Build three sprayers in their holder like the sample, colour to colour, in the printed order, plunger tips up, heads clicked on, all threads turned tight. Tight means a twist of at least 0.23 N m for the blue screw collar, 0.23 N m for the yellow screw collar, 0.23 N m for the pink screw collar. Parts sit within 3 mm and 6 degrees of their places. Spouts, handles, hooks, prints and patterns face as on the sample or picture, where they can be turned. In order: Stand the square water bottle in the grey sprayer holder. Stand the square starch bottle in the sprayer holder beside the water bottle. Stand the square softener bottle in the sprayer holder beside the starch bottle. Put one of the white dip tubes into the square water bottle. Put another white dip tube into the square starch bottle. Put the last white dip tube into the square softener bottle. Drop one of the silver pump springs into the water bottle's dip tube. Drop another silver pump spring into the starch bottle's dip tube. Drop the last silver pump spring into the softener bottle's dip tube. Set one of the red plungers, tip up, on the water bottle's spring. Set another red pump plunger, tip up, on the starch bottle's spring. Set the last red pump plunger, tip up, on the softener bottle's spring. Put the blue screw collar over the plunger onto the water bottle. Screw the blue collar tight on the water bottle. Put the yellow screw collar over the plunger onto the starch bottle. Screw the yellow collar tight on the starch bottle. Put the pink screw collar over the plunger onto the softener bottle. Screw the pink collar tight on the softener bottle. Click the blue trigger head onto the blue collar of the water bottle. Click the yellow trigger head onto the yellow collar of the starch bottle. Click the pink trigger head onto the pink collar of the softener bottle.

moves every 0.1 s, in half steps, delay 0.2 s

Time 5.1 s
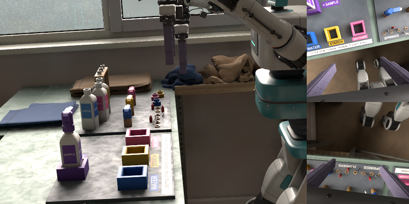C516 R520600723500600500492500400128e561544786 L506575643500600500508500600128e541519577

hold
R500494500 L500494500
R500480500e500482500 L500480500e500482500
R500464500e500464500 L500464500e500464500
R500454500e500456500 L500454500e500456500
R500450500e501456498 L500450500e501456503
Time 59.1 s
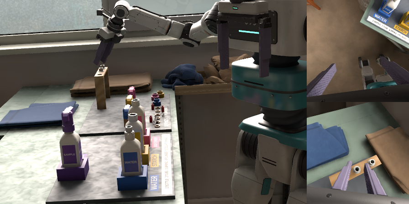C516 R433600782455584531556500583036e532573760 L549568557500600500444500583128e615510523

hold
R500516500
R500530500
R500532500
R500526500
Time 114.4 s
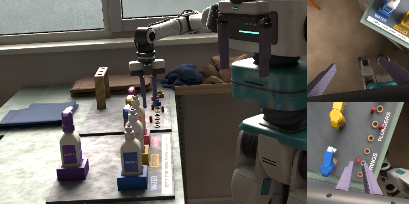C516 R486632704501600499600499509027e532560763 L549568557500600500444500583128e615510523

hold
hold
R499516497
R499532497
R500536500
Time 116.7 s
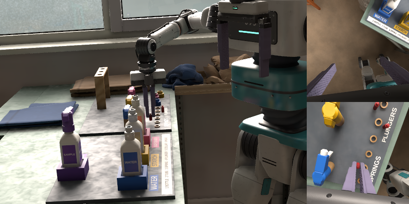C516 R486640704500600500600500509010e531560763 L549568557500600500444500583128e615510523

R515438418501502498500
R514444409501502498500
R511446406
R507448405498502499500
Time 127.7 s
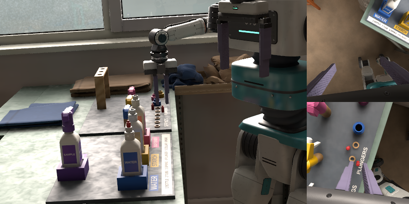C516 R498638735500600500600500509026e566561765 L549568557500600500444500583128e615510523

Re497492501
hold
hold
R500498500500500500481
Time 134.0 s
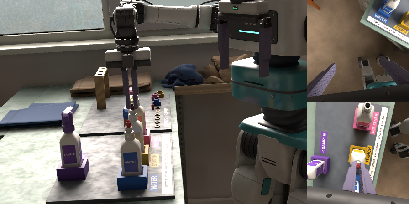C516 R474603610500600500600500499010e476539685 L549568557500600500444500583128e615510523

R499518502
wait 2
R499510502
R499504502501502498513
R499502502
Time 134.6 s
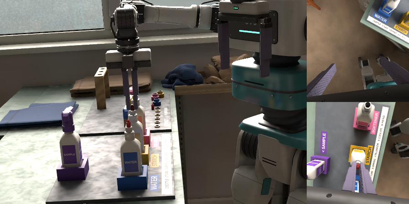C516 R474603610500600500600500499010e476540685 L549568557500600500444500583128e615510523

R500504500500500500500
R500504500e501492503
hold
hold
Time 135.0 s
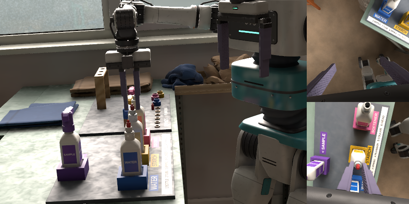C516 R474604610500600500600500498023e476540685 L549568557500600500444500583128e615510523

hold
hold
R498484499
R499466502
R503456516
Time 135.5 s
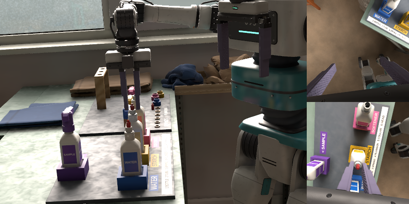C516 R474603610500600500600500498023e476539685 L549568557500600500444500583128e615510523

R503456537500498500503
R505470568
R509486593
R509498603501498498500
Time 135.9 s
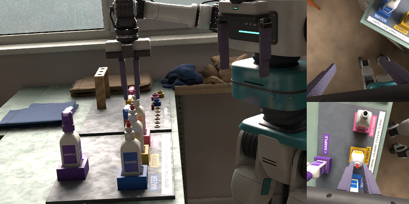C516 R475596612500600500600500498023e477535689 L549568557500600500444500583128e615510523

R510506608503496499500
R510512608e528510604
R510514606500498500500
R510516606501498498500
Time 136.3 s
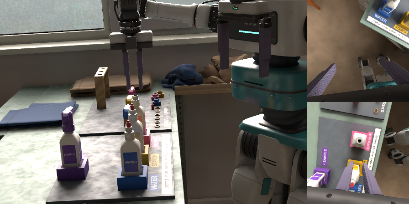C516 R477594636500600499600500500026e479538710 L549568557500600500444500583128e615510523

R508518605503498499500
R509522603503498499500
R509524603503496499500
R509526603
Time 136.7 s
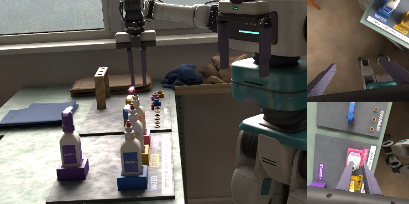C516 R479596656500600499600500502026e489542733 L549568557500600500444500583128e615510523

R509528603500498500500
R509530603500498500500
R510532602502498501500
R510534602503498499500e594528545
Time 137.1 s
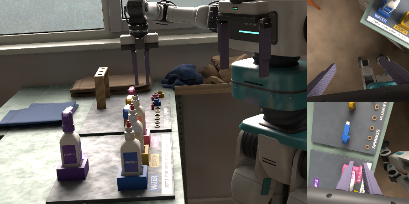C516 R481602679500600499600500504026e507549752 L549568557500600500444500583128e615510523

R510534602503498499500
R508532601502498501500
R508532601502498501500
R508534601502498501500e587518513
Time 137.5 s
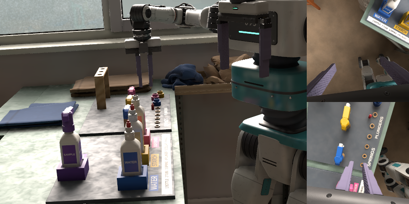C516 R483609702500600499600500505026e529555763 L549568557500600500444500583128e615511523

R508534601500496500500
R509536599
R510542595502498501500
R507552579e541506498
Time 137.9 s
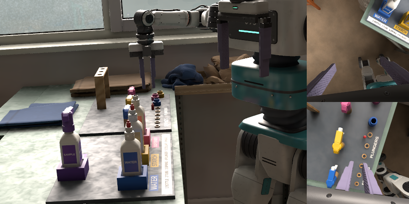C516 R485618727500600499600500508026e549558766 L549568557500600500444500583128e615510523

R505558562502498501500e527512497
R502552535e511508498
R500540511e503504499
R500522500
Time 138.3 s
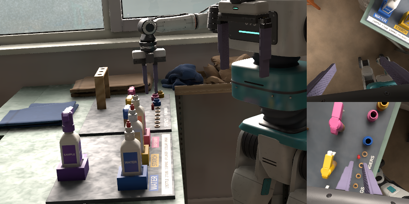C516 R487629744500600499600500509026e559560766 L549568557500600500444500583128e615510523

hold
hold
hold
R500516500
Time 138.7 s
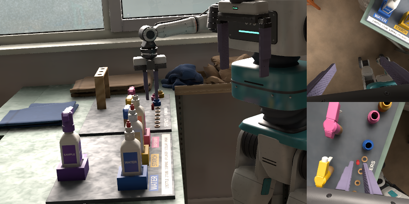C516 R487634746500600500600500509026e560560766 L549568557500600500444500583128e615510523

R500534500
R500536500
R500530500
R500516500
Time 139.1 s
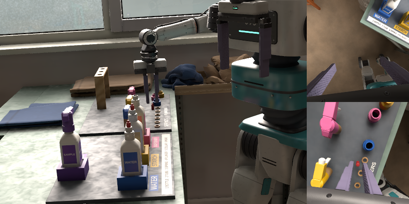C516 R488638746500600500600500509026e559560766 L549568557500600500444500583128e615510523

hold
R498500499
hold
R500500500500500500481
Re503508499
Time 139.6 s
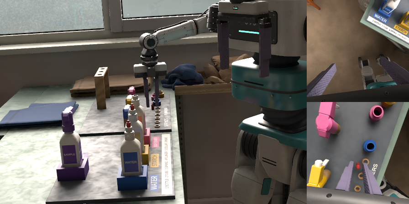C516 R487642746500600500600500509026e559560766 L549568557500600500444500583128e615510523

hold
hold
hold
hold
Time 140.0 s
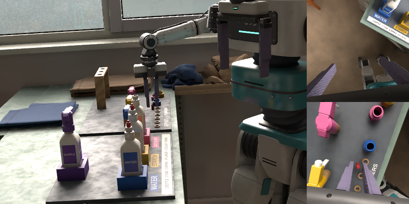C516 R487642746500600500600500509013e559561766 L549568557500600500444500583128e615510523

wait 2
R501486498
R499470496
R499450480
R496436458500498500500e487494502
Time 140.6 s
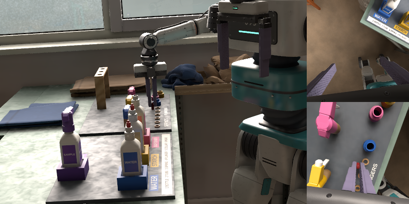C516 R487641746500600500600500509010e559561766 L549568557500600500444500583128e615510523

R492436433e470496502
R490442417e452494502
R489450409501498498500e436494500
R488454406e423496495
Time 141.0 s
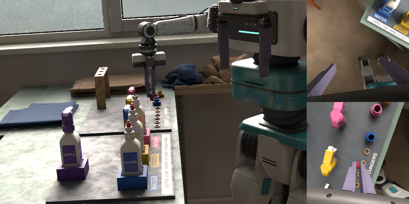C516 R487630739499600500600501510010e556559766 L549568557500600500444500583128e615510523

R488456404498498499500
R488456404
R488454404498498499500
R488456404
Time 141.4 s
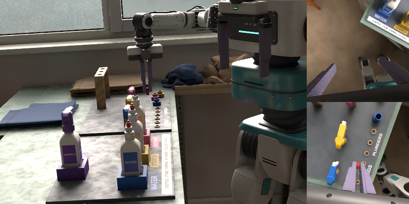C516 R484617716500600500599500511010e540558765 L549568557500600500444500583128e615510523

R488456404
R488456404498498499500
R488456404
R488454404500498500500
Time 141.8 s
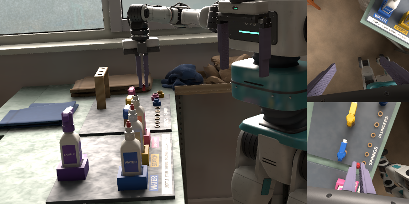C516 R481607695500600500599500512010e519553759 L549568557500600500444500583128e615510523

R488454404
R490456405498498499500e428462423
R490460405e439458422
R488466406
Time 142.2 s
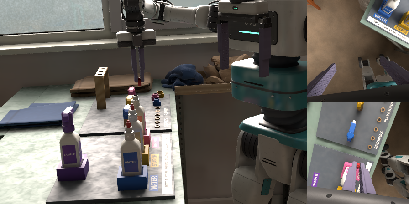C516 R478597674500600501599500514010e498546744 L549568557500600500444500583128e615510523

R490486422499498502500
R493508442
R496524469
R497530490
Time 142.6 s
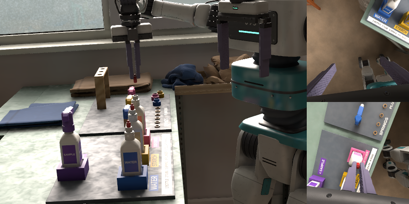C516 R476591654500600501599500515010e486538727 L549568557500600500444500583128e615510523

R498520499
R500506500
hold
hold
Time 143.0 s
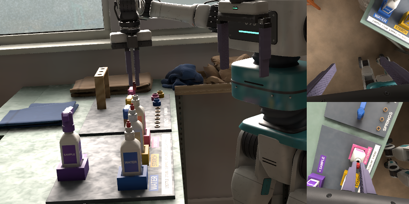C516 R475595650500600500599500515010e484539724 L549568557500600500444500583128e615510523

R500508500
R500516500
R499518502
R499516502
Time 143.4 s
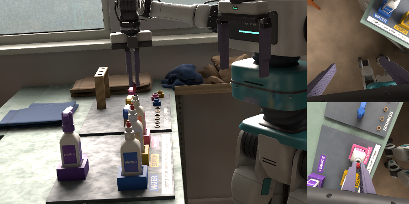C516 R475596650500600500599500515010e484539724 L549568557500600500444500583128e615510523

R500514500
R501512498
R500510500
R500510500
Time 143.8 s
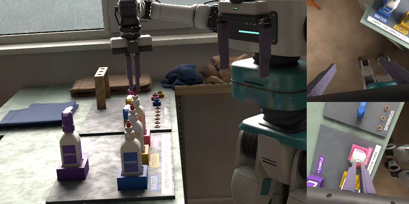C516 R475600650500600500599500515010e484541724 L549568557500600500444500583128e615510523

hold
hold
hold
R500506500
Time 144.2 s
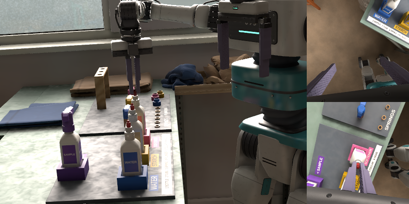C516 R475602650500600500599500515010e484541724 L549568557500600500444500583128e615510523

R500512500
R500518500
R500522500
R499520502
hold
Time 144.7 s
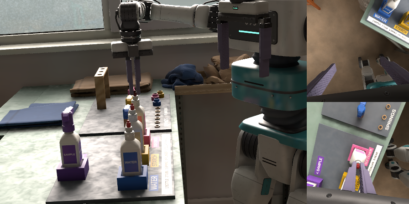C516 R475603650499600500599501515010e484542725 L549568557500600500444500583128e615510523

hold
R499510502
R499504502501500498513
R499502502
hold
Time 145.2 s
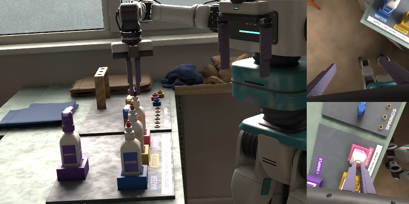C516 R475603650499600500599501515010e484542725 L549568557500600500444500583128e615510523

hold
hold
hold
R501492498
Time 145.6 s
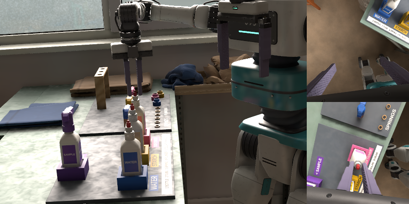C516 R475604650500600500599500515023e484542725 L549568557500600500444500583128e615510523

R501484498
R500480500500498500500
R499480502500498500526
R501482504
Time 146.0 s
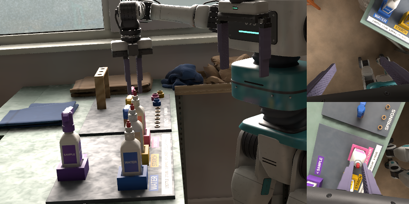C516 R475602650500600500599500515023e484542725 L549568557500600500444500583128e615510523

R501486509
R502488513
R502486513500498500500
R502486511
